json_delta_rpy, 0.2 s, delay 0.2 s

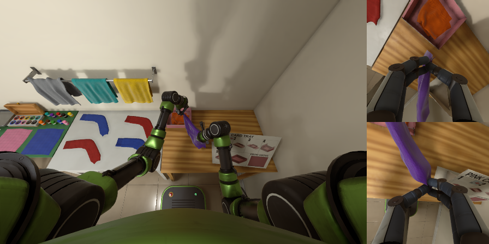R 442 -138 297, 34 -15 -93, 25 -94 24, 0, tips 0 -5 141, 12 7 145, -12 6 144. L 650 5 298, 9 -5 -99, 57 -82 9, 0, tips 0 4 141, 12 -6 144, -12 -6 144. Base. Head 0 57. Camera 104 -1 1020, 54 0 -84, 0 -100 0

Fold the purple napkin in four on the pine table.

{"left": {"position": {"x": 0.0, "y": 1.0, "z": 0.1}}}
